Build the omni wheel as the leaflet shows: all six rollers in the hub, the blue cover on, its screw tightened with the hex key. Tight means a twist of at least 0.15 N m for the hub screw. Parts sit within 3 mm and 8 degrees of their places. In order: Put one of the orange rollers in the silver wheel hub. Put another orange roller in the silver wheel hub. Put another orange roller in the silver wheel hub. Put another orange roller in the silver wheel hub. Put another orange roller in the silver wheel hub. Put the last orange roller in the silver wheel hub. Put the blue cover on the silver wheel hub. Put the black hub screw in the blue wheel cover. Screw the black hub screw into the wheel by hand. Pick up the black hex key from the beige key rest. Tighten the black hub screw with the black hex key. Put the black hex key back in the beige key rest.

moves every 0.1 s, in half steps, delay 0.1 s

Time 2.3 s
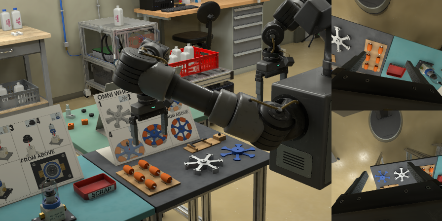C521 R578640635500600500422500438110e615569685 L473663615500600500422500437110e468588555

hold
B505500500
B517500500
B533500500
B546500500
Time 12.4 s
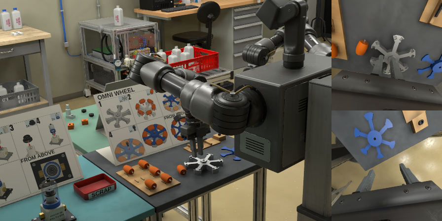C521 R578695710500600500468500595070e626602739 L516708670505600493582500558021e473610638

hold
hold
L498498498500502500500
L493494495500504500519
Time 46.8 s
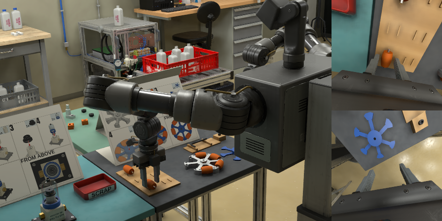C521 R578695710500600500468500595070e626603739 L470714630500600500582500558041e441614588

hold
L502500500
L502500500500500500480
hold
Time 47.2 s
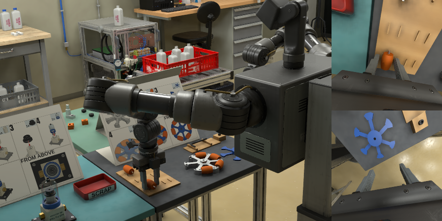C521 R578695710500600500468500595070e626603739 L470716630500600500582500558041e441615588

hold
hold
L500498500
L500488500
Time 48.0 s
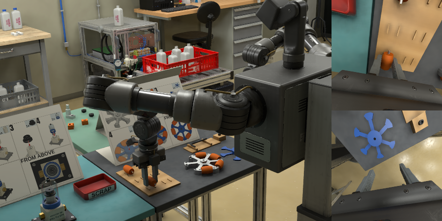C521 R578695710500600500468500595070e626603739 L471712631500600500583500556028e441612587

L531482538502524500500
L541496551504532499500
L546498563504538499500e525492569
L551500566506540501500
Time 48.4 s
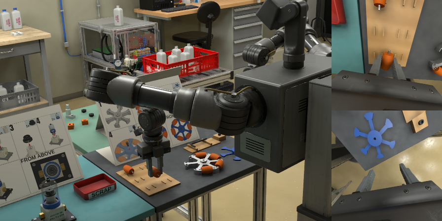C521 R578695710500600500468500595070e626603739 L476708637500600502590499544028e443609594

L553498568506542501500
L555500568506542501500
L553498570506542499500
L553500568506542499500
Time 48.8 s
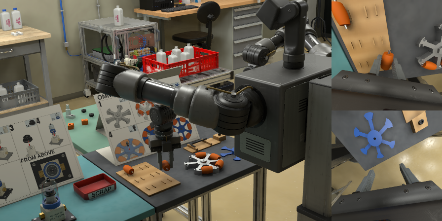C521 R578695710500600500468500595070e626603739 L486708650500600505598499518028e449609608

L553500568506542499500e540498563
L553500566506542501500
L553498566506540501500
L550500562506538499500
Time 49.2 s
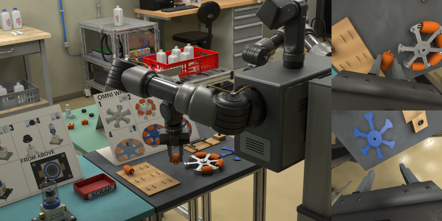C521 R578694710500600500468500595070e626602739 L496708663502600508599499489028e457608620

L546502557504536499500
L536508546504530499500
L529516535504522499500
L517520522504512499500
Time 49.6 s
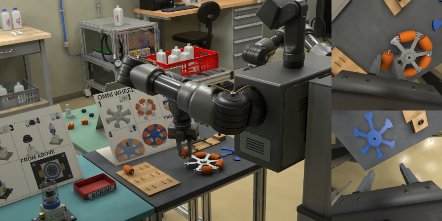C521 R578695710500600500468500595070e626602739 L505708674504599510594499466028e464610629

L507520511502506502500
L502512504
hold
hold
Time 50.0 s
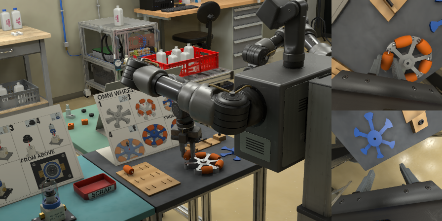C521 R578695710500600500468500595070e626602739 L507712677504599511592500460028e466613632

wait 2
L502504500
L502508500500500498500
L502512498
L499512496498502500500
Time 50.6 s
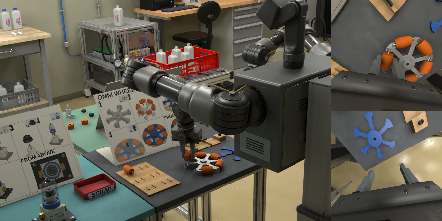C521 R578695710500600500468500595070e626602739 L507713677505599511592500460028e466613633

L499516496487502506500
L500516498477500511500
L500516500481500508500
L500514500491500505515
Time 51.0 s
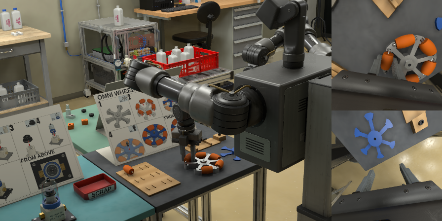C521 R578694710500600500468500595070e626602739 L507716677502600504592500460028e470615636

L500510498498500500508
hold
hold
hold
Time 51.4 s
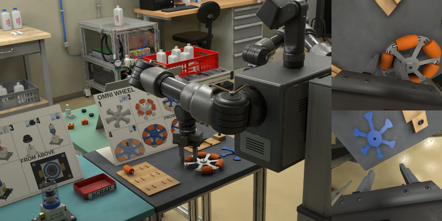C521 R578695710500600500468500595070e626602739 L507718677500600500592499460039e472616638

hold
L500498500
L500488500
L498474500
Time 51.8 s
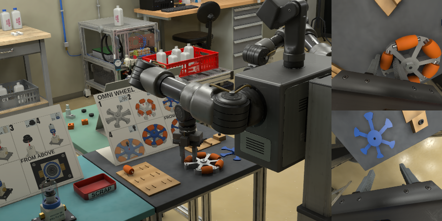C521 R578695710500600500468500595070e626602739 L507718677500600500592499460036e472616638

L496456499500498500500
L490444497500494502500e494454487
L477452493500488502500e487456479
L460470489500480500500
